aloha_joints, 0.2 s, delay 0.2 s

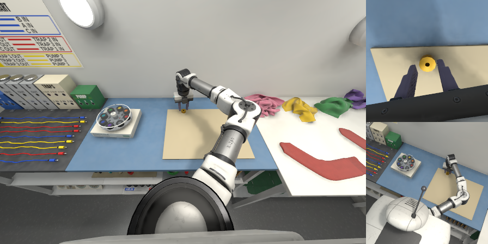R joints 43 90 -94 81 -89 86 -152, 832 -25 44, 0 0 -100, 18 -98 0, 37. Torso joints 632. Base. Head -2 50. Camera 247 -3 600, 64 -2 -76, -3 -100 0
[0.746, 1.573, -1.639, 1.412, -1.559, 1.509, -2.654, 0.34, 0.632, 0.000, 0.000, 0.000, -0.033, 0.870]

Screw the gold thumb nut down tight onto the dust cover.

[0.743, 1.549, -1.659, 1.405, -1.578, 1.485, -2.656, 0.34, 0.632, 0.000, 0.000, 0.000, -0.032, 0.869]
